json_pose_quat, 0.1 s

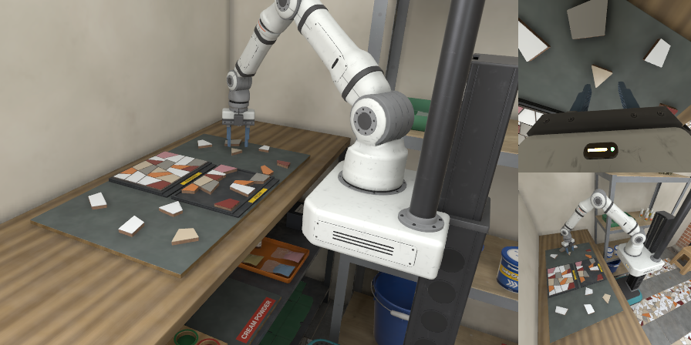R 589 -260 56, 0 1 -100, -86 -51 -1, 50. Base. Camera -115 985 573, 41 -82 -40, -89 -46 4
{"arm": {"position": [0.589, -0.260, 0.056], "rotation": [0.005, -0.868, 0.496, 0.000], "gripper": 0.050}, "base": [0.000, 0.000, 0.000]}

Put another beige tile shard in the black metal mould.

{"arm": {"position": [0.600, -0.276, 0.047], "rotation": [0.000, -0.874, 0.486, -0.003]}}
